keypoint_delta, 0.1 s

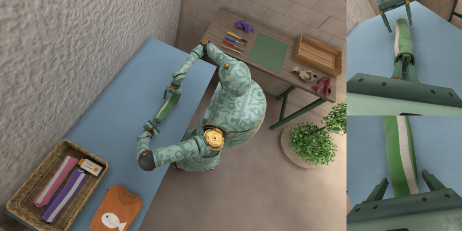R 112 1110 659, -17 91 -37, -90 1 43, 91. L 17 1111 477, 38 45 81, 68 45 -58, 11. Base. Camera 1148, 11 90 43, 99 -12 0

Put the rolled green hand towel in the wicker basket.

R500515499499501500499501500 L500500500497498502503502497 B500500500
